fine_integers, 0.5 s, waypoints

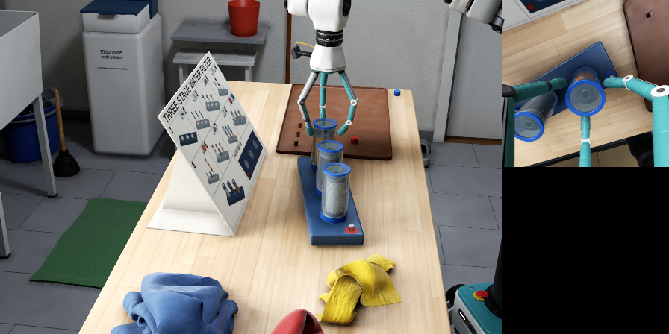R 580 -38 961, 0 0 -100, -93 -37 0, 64, tips 0 -38 200, 33 19 199, -33 19 200. Base. Camera 1021 1438 1642, -16 -88 -46, -98 18 0
57975,-3828,96125,-25940,17691,39,6355,0,-3830,19968,3280,1924,19929,-3300,1925,19953,0,0,0

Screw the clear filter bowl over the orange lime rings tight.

57909,-3835,96132,-31372,-1517,74,6398,0,-3824,19971,3238,1925,19933,-3365,1971,19957,-4,-9,0
